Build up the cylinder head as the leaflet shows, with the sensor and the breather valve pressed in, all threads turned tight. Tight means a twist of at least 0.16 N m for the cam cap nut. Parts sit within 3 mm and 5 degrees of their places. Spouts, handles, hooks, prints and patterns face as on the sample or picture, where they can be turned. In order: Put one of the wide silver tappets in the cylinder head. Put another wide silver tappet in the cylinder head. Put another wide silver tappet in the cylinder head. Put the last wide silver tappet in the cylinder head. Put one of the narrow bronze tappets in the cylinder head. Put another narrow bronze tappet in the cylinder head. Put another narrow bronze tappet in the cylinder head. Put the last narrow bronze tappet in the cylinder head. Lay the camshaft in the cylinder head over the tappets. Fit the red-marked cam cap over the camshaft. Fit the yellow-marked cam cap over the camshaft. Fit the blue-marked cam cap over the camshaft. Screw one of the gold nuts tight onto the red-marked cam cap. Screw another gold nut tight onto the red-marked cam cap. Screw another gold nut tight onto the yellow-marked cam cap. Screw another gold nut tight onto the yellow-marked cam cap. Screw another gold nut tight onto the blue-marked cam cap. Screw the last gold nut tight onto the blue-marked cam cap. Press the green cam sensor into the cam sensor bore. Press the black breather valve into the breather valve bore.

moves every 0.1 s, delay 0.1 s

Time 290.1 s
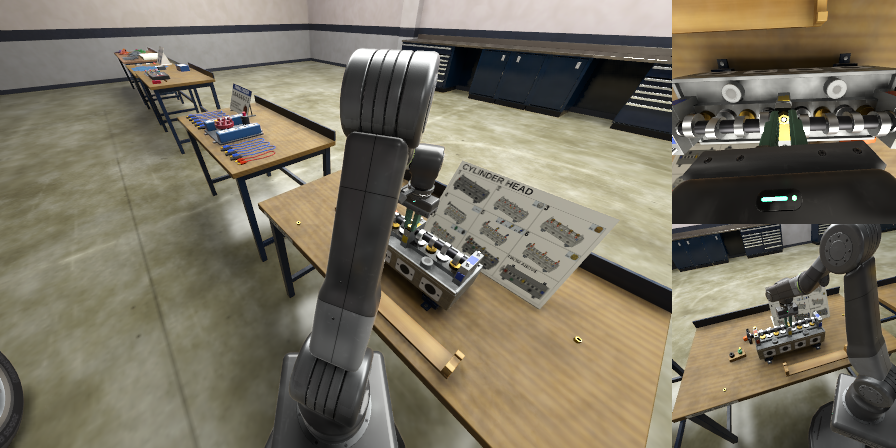C541 R559630393500600500451501587013e515520329

R499499499500555500500
R499499499500555500500
R499499499500555500500
R499499499500555500500
R499499499500554500500
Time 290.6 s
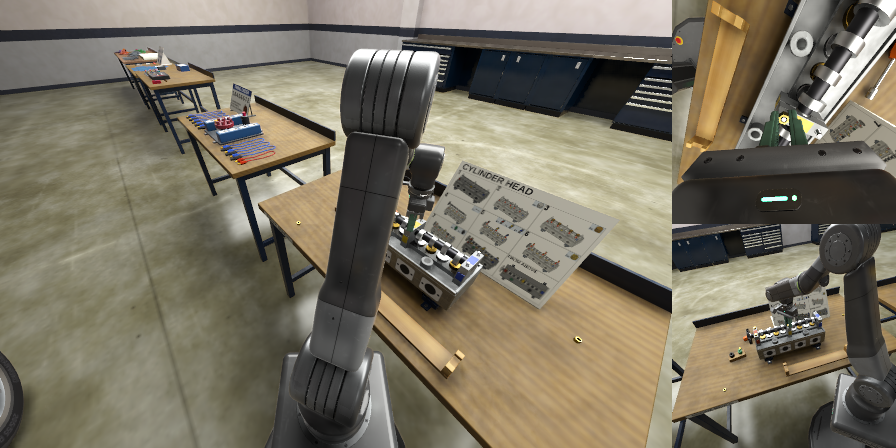C541 R559630393500600499551500586013e515520329

R499499499500554500500
R499499499500555500500
R499499499500554500500
R499499499500549500500
R499499499500541500500
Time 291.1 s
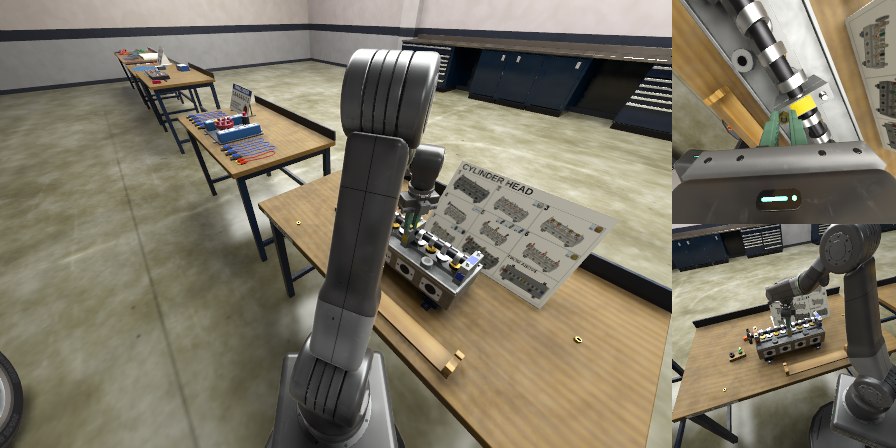C541 R559630393500600500600500503013e515520329

R499499499500524500500
R499499499500508500500
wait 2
R499499499500500500510
R499499499500500500508
hold
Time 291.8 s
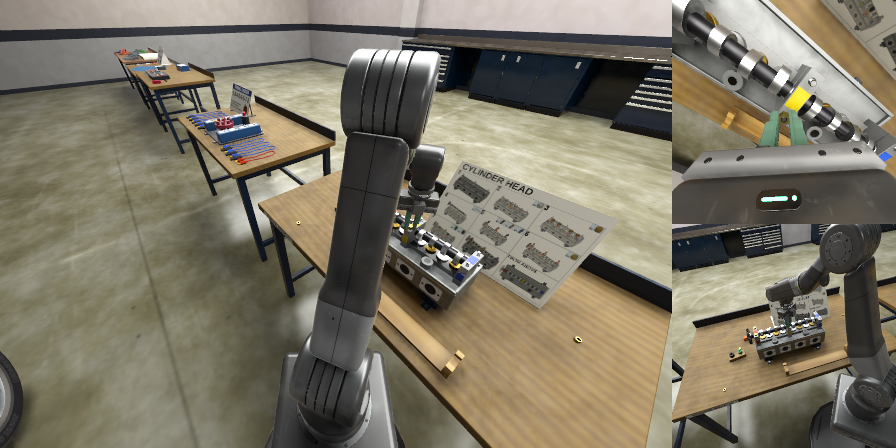C541 R559630393500600500598500481013e515520329

hold
R499499499500496500500
R499499499500488500500
R499499499501480500500
R499499499501473500500
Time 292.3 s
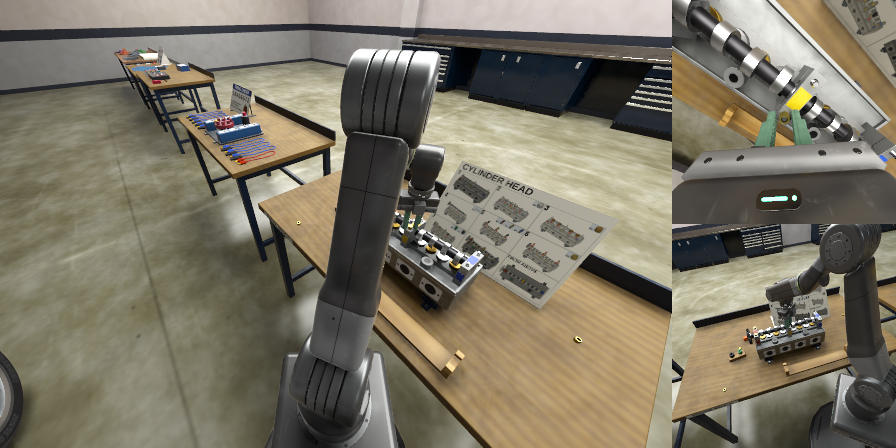C541 R559630393500600500600500494021e515520329

R500499499500464500500
R500500499500454500500
R499500499500447500500
R499499499500445500500
R499499499500446500500
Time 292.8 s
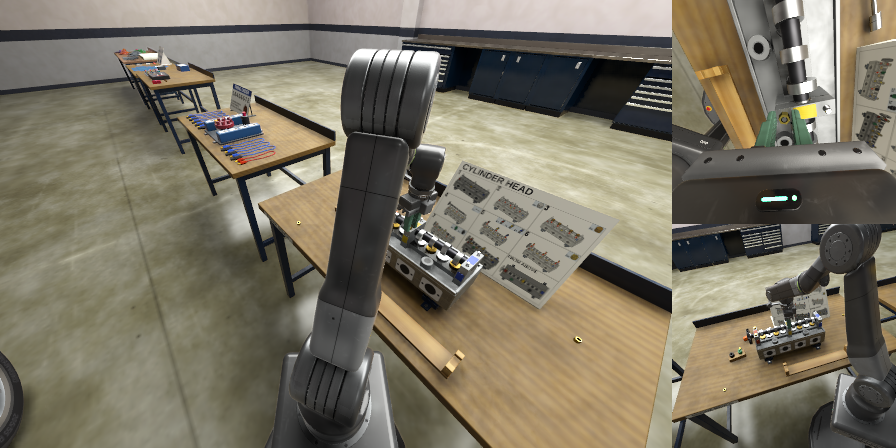C541 R559630393499600500572501569021e515520329

R500499499500446500500
R500499499500445500500
R499499499500445500500
R499499499500446500500
R499499499501446500500
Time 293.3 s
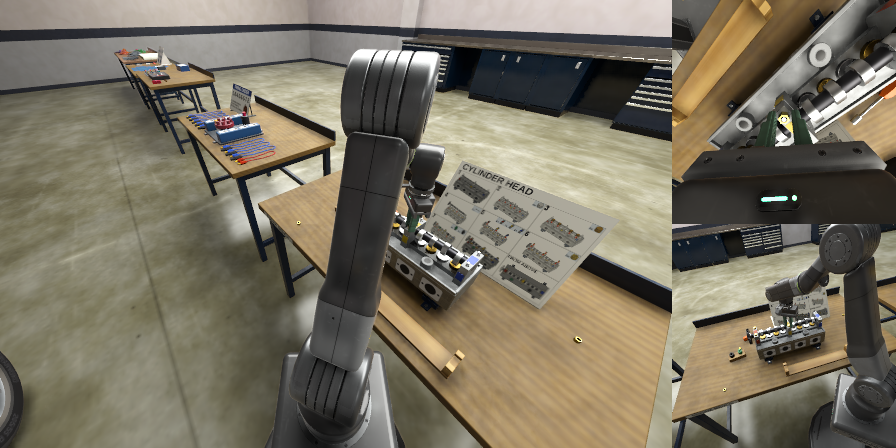C541 R559630393500600499477501597021e515520329

R499500499501445500500
R500500499500445500500
R500499499500445500500
R499499499500446500500
R499499499500446499500
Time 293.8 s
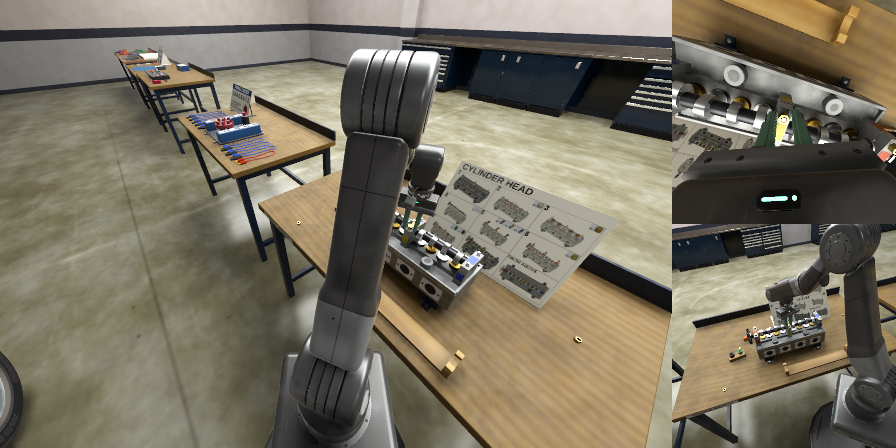C541 R559630393500600500404500529021e515520329

R499499499500445499500
R499499499500445500500
R500499499500446500500
R500500499500446500500
R499500499500445500500
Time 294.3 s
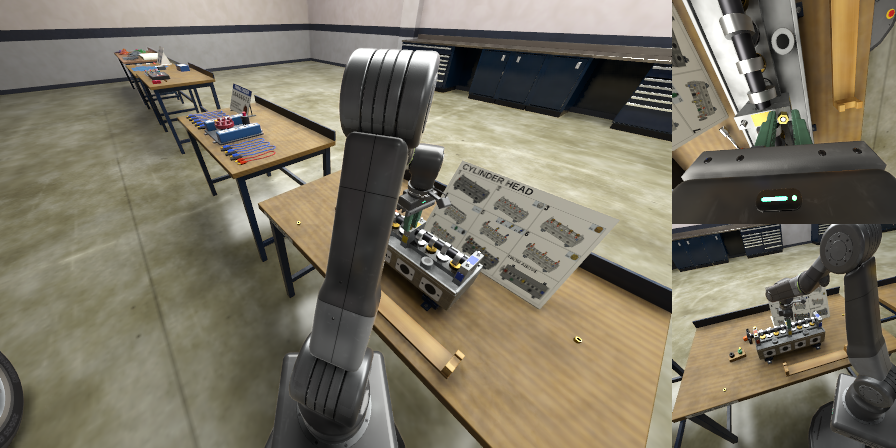C541 R559630393500600500427500432021e515520329

R499499500500445500500
R499499500501445500500
R499499499501451500500
R500499498500460500500
R500499499500473500500
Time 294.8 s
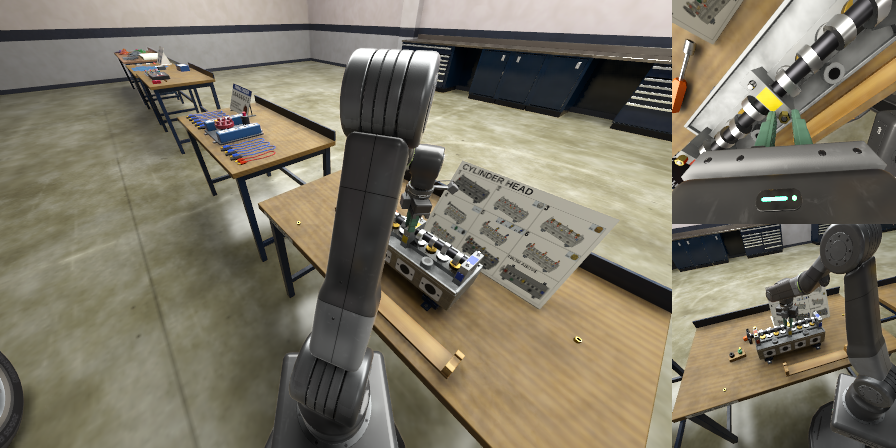C541 R559630393500600501516501401021e515520329

R499500500500488500500
R499499499
hold
R500499499500500500479
hold
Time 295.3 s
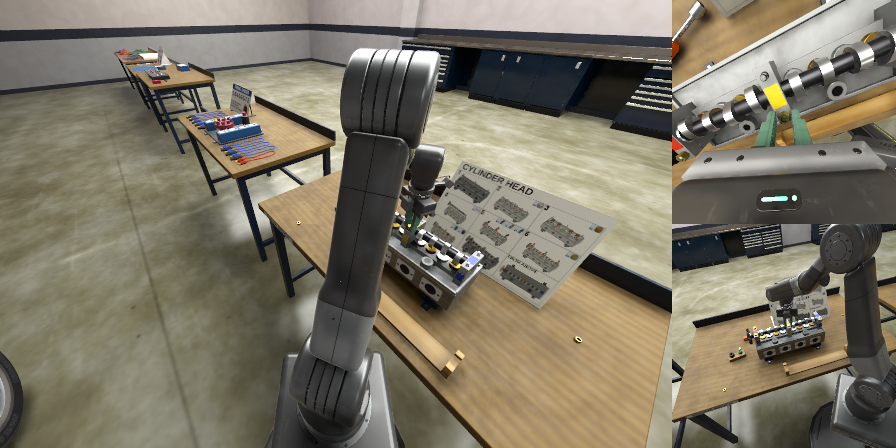C541 R559630393500600500533500406021e515520329

hold
hold
hold
hold
R499499499500510500500
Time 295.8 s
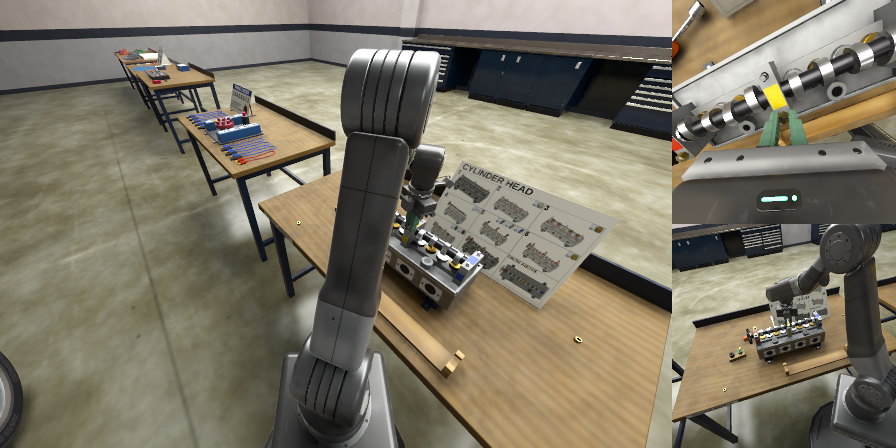C541 R559630393500600500534500406013e515520329

R499499499500527500500
R499499499500541500500
R499499499500549500500
R499499499500553500500
R499499499500555500500
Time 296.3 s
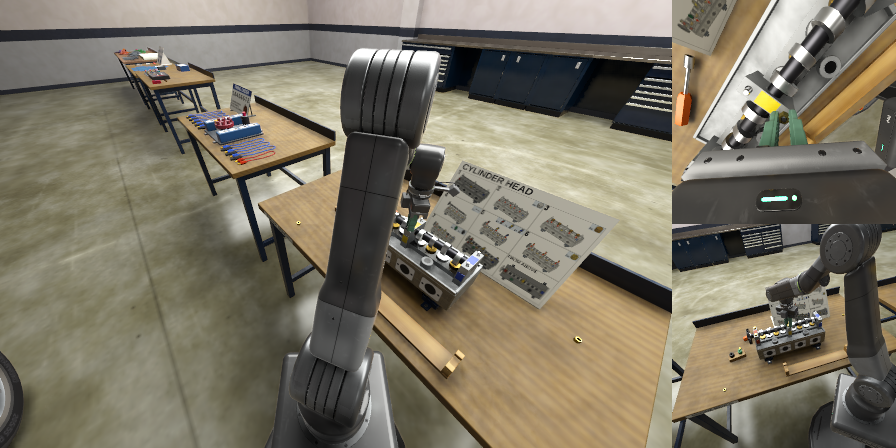C541 R559630393500600500468500405013e515520329

R499499499500555500500
R499499499500554500500
R499499499500554500500
R499499499500555500500
R499499499500555500500
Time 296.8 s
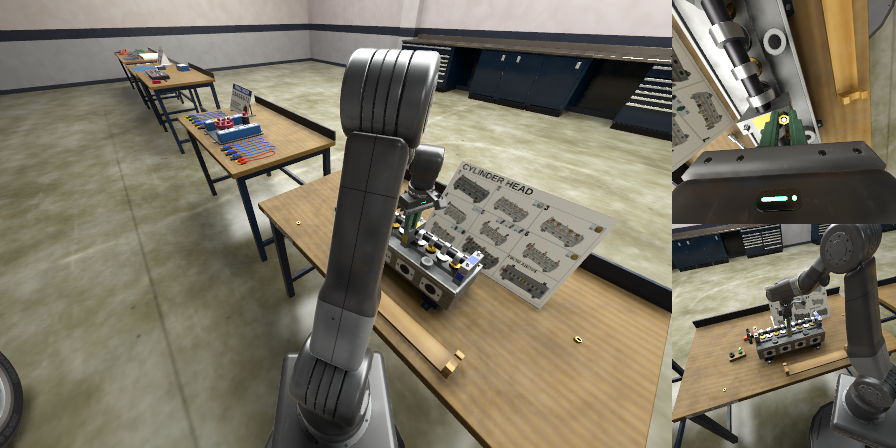C541 R559630393500600500402500480013e515520329

R499499499500555500500
R499499499500555500500
R499499499500554500500
R499499499500554500500
R499499499500555501500
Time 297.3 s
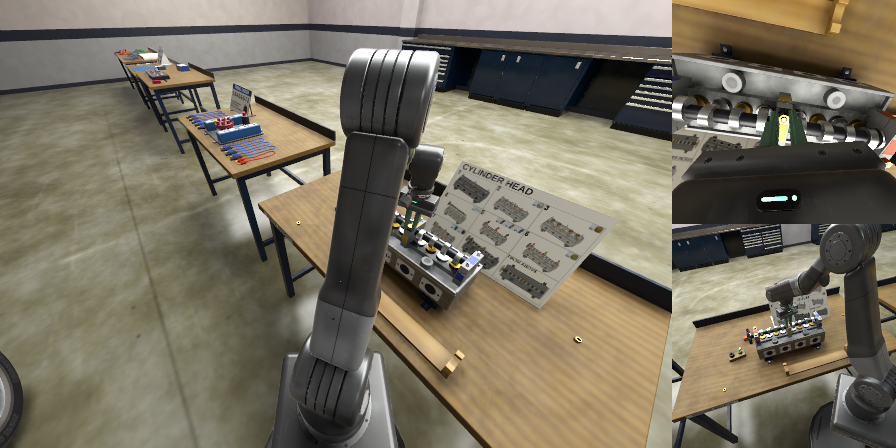C541 R559630393501600500434500575013e515520329

R499499499500555501500
R499499499500554500500
R499499499500554500500
R499499499500555500500
R499499499500555500500
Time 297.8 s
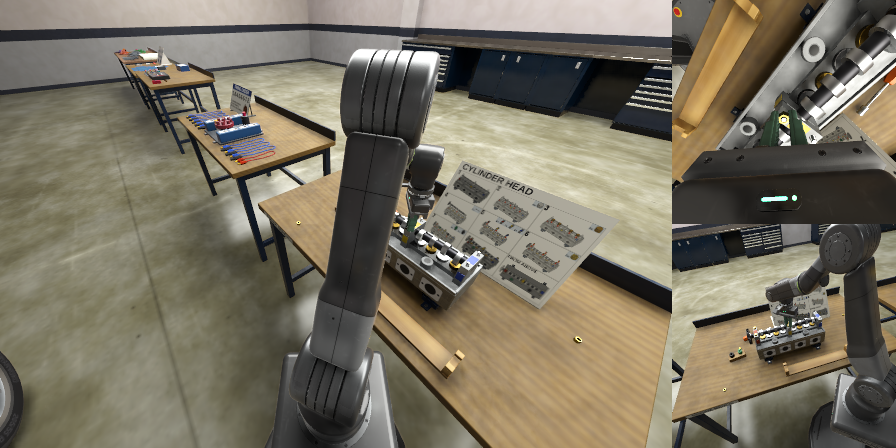C541 R559630393500600500531500595013e515520329

R499499499500555500500
R499499499500555500500
R499499499500554500500
R499499499500551500500
R499499499500547500500
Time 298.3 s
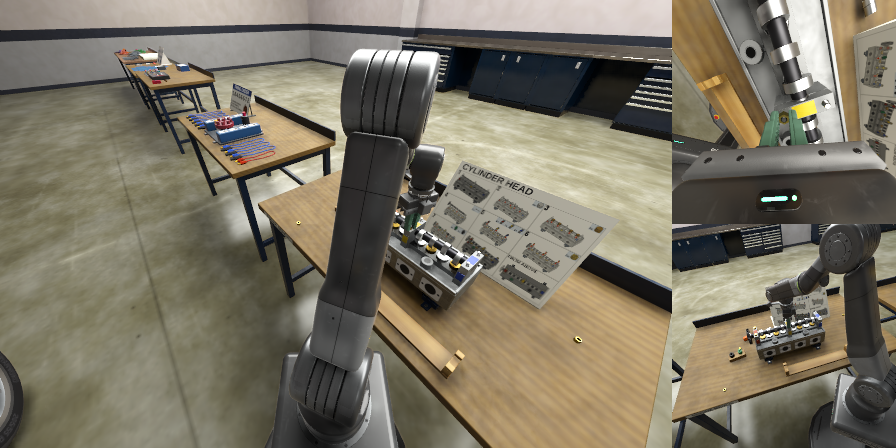C541 R559630393500600500598500521013e515520329

R499499499500534500500
R499499499500515500500
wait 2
R499499499500500500510
R499499499500500500508
hold
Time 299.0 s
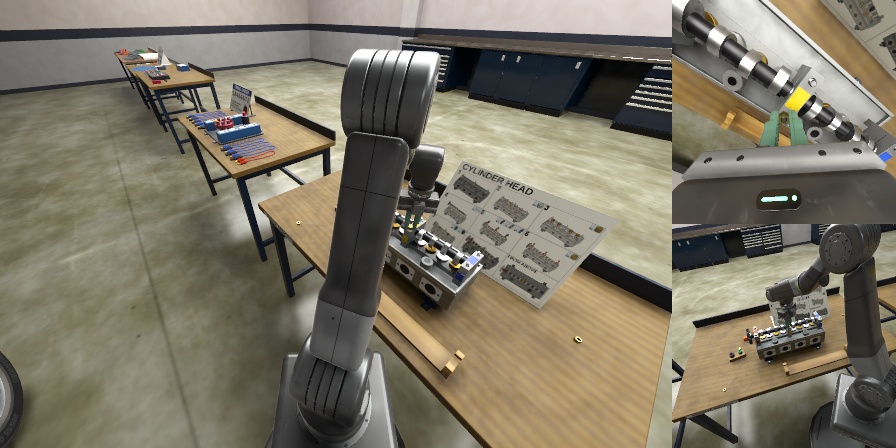C541 R559630393500600500598500481013e515520329

hold
hold
hold
R499500499501499500500
R499500499501493500500
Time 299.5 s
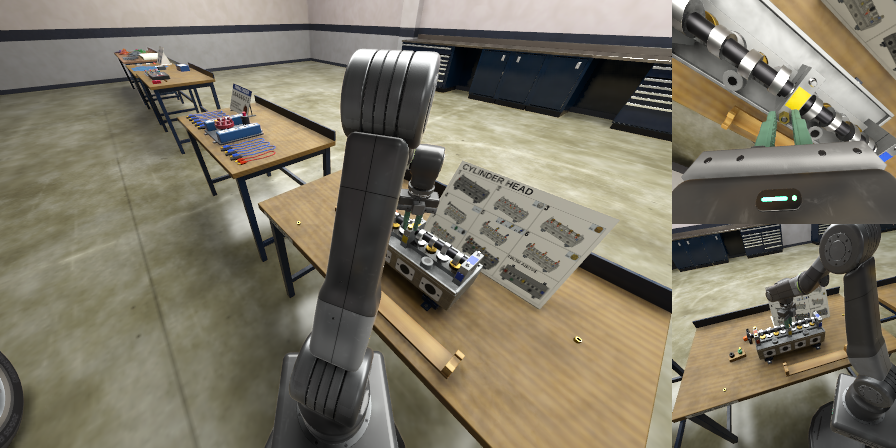C541 R559630393500600500598500482021e515520329

R499499499500484500500
R499499499500476500500
R500499499500469500500
R500499499500459500500
R499499499500450500500
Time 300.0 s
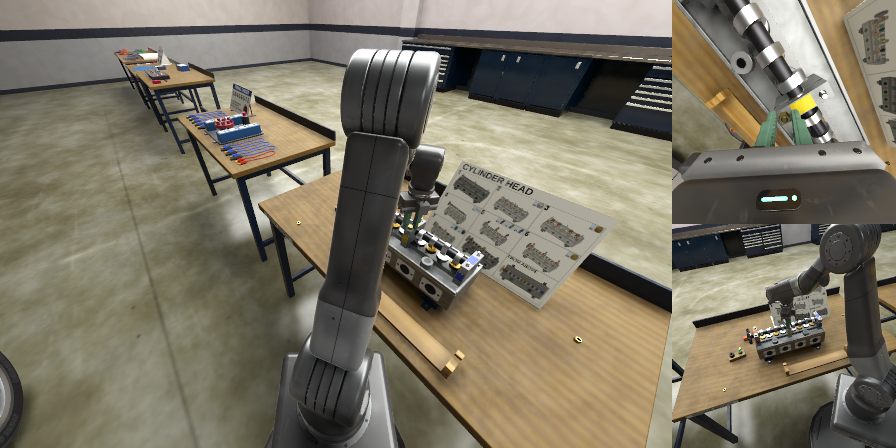C541 R559630393499600500594501534021e515520329

R499499499500446500500
R499499499500445500500
R500500499500445500500
R500500499500446500500
R499499499500446500500
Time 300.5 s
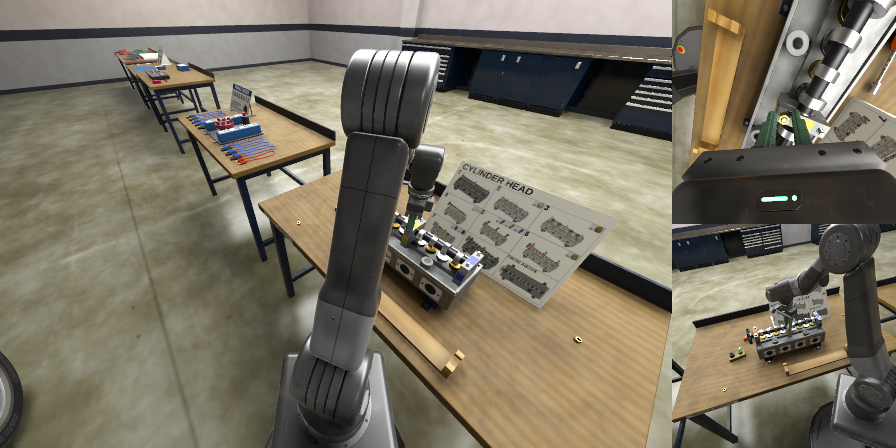C541 R559630393500600499519501598021e515520329

R499499499500445500500
R499499499501445500500
R499499499501446500500
R500499499500446500500
R500500499500445500500
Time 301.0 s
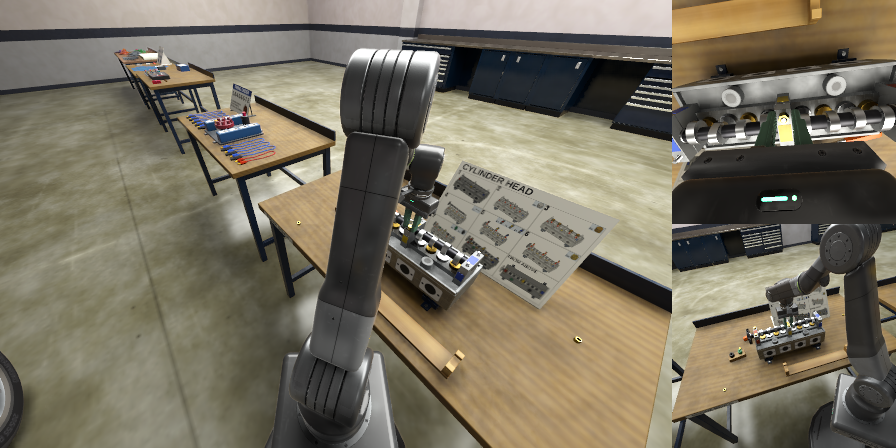C541 R559630393500600500425500566021e515520329

R499500499500445500500
R499499499500446499500
R499499499500446499500
R499499499500445500500
R500499499500445500500
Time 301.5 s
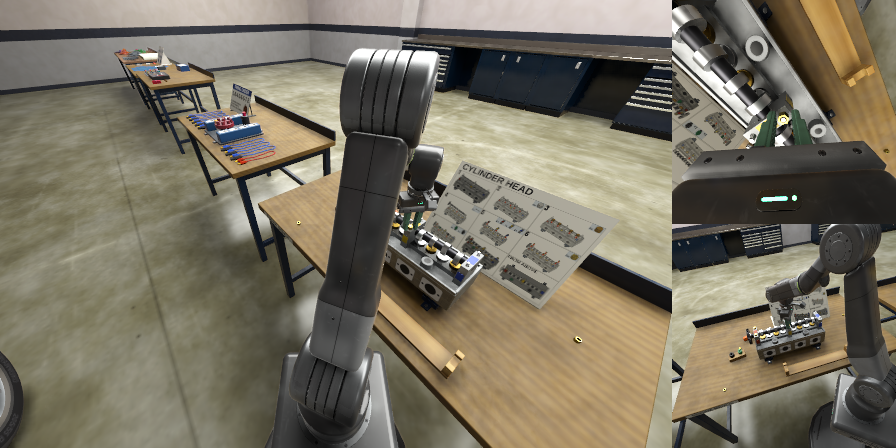C541 R559630393500600500405500468021e515520329

R500499499500446500500
R499499499500446500500
R499500499500445500500
R499500499500445500500
R500499499500447500500
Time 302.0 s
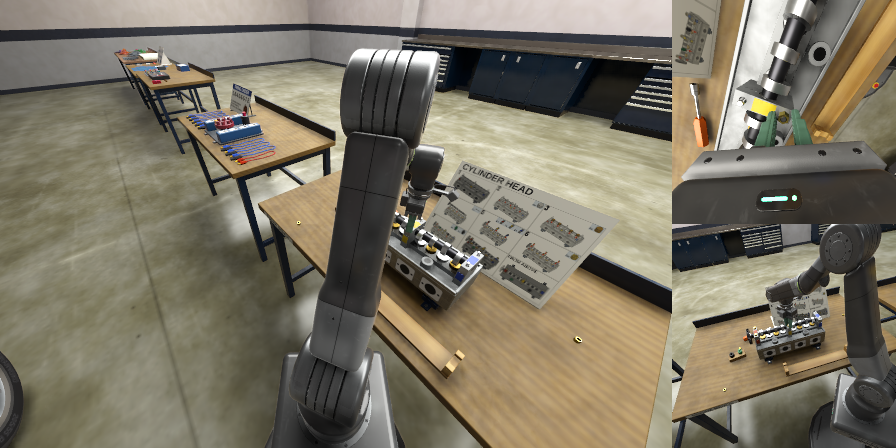C541 R559630393500600500481500402021e515520329

R500499499501455500500
R499499499501465500500
R499499499500481500500
R499499500500494500500
hold
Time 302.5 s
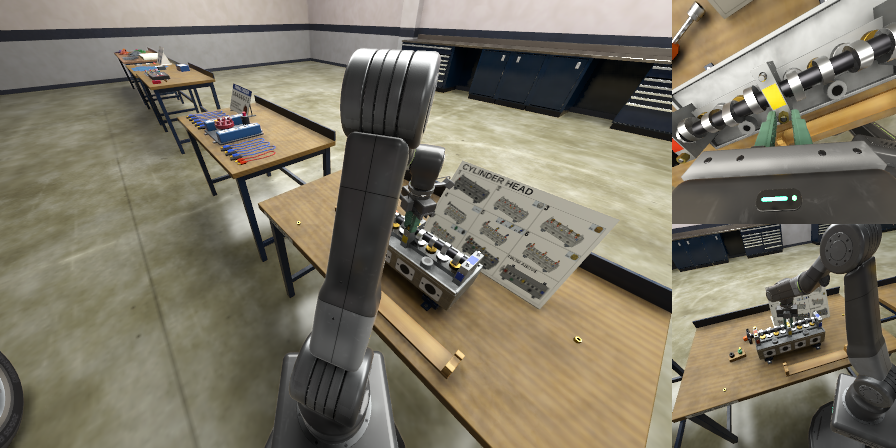C541 R559630393500600500533500406021e515520329

R499499499500500500479
hold
hold
hold
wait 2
R500499499500503500500
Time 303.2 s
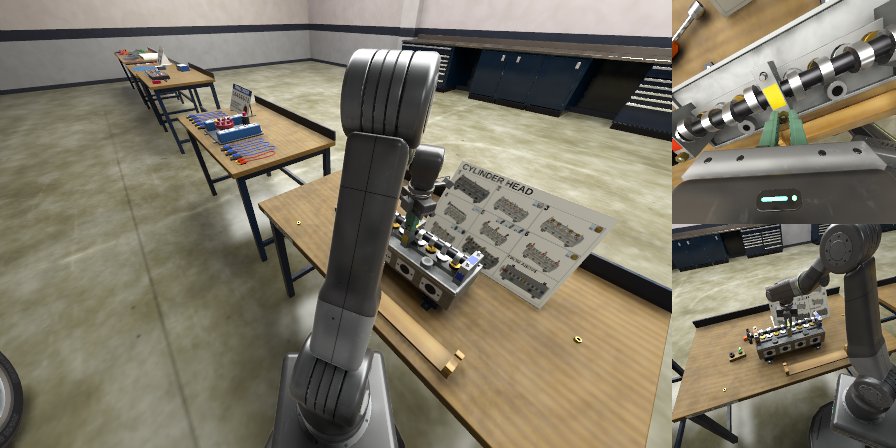C541 R559630393500600500533500406013e515520329

R500500499500515500500
R500500499500529500500
R500500499500542500500
R500500499500551500500
R500500499500554500500
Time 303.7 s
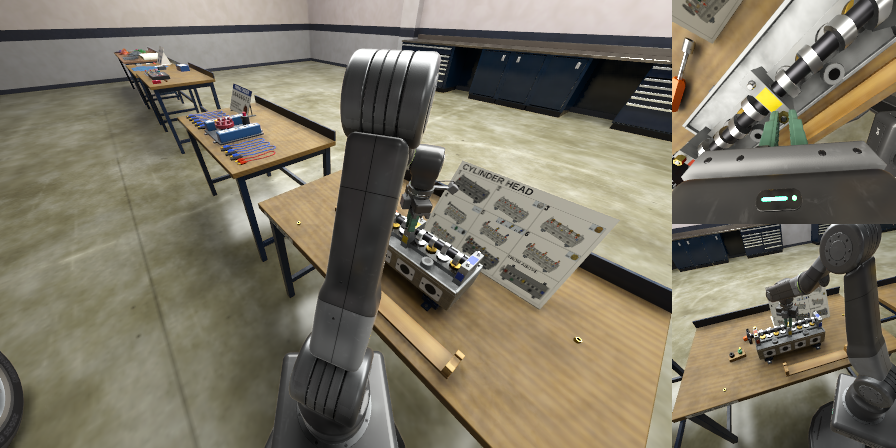C541 R559630393500600500483500401013e515520329

R499500499500555500500
R499500499500556500500
R499500499500556500500
R499500499500556500500
R499500499500556500500
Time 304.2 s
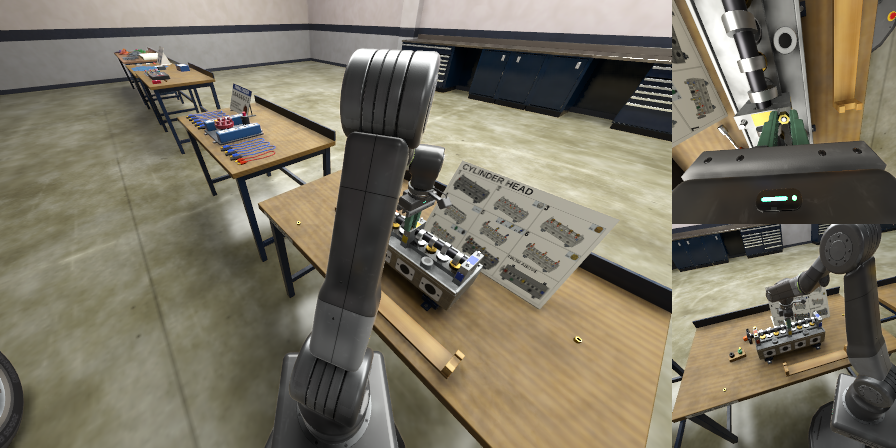C541 R559630393500600500406500465015e515520329

R499500498500555500500
R499500498500555500500
R499500499500556500500
R499499499500556500500
R499499499500555500500
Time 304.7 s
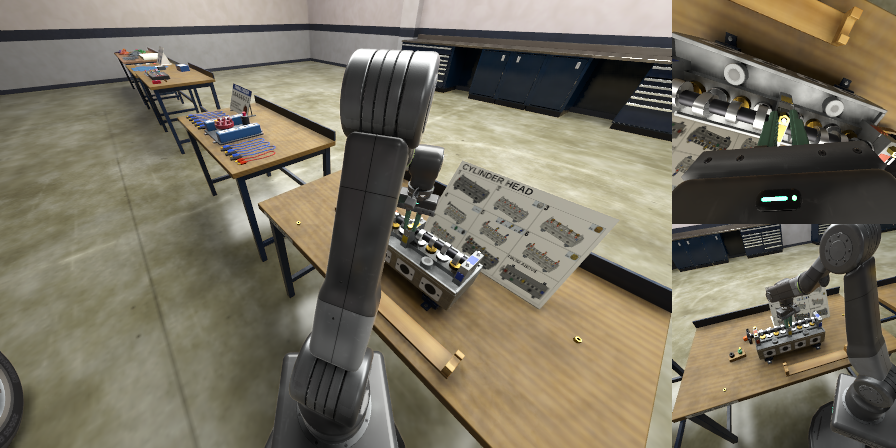C541 R559630393501600500423501564015e515520329

R499499499500555500500
R500500500500555500500
R500500499500556500500
R499500499500556500500
R499500499500555500500
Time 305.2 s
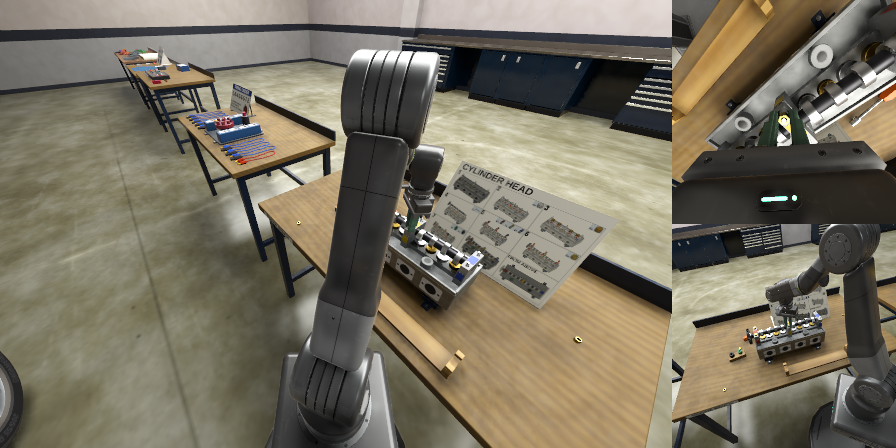C541 R559630393500600499516501599015e515520329

R500500499500555500500
R500500498500555500500
R499500498500556500500
R499500499500555500500
R499500499499547500500
